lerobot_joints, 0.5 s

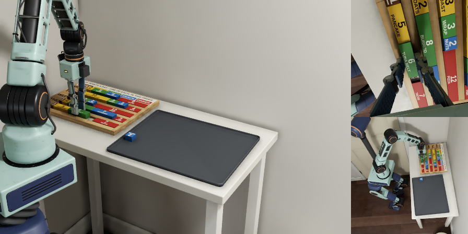R joints -37 28 1 112 0 40 115, 385 275 51, -1 0 -100, 97 22 -1, 25. Torso joints 302. Base. Camera -548 -1069 845, 65 60 -46, 69 -73 1
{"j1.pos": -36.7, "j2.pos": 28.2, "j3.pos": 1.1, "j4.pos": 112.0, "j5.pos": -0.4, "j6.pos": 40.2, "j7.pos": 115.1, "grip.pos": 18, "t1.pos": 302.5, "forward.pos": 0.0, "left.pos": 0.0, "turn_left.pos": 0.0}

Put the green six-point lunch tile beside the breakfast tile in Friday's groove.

{"j1.pos": -36.8, "j2.pos": 28.9, "j3.pos": 1.0, "j4.pos": 112.1, "j5.pos": -0.4, "j6.pos": 39.3, "j7.pos": 115.2, "grip.pos": 26, "t1.pos": 302.5, "forward.pos": -0.2, "left.pos": 0.0, "turn_left.pos": 0.0}
